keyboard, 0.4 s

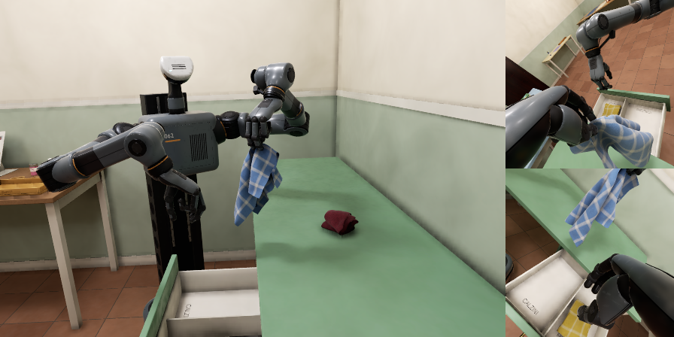R -199 348 830, -14 99 -3, 97 14 20, 32, tips 17 23 123, 26 71 124, 6 71 125, -13 40 67. L 12 191 971, 0 100 0, 56 0 83, 0, tips 18 -45 122, 25 -65 123, 6 -54 125, -14 -43 57. Base. Camera 1338, -1 26 97, 100 4 0

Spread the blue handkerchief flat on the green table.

R> x1 B -109 -6 6.9
